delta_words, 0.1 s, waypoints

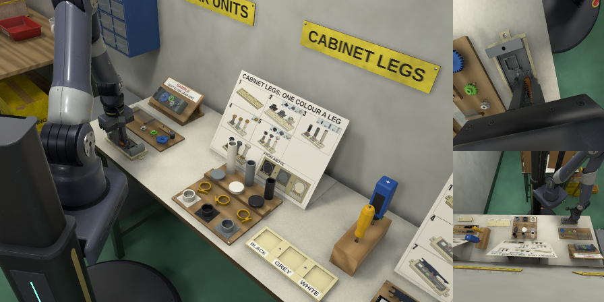R -341 850 1112, 3 100 0, -70 2 -71, 15. Base. Camera 877, 3 62 78, 100 -4 0

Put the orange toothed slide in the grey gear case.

R right 0 tipaway 0 open 18
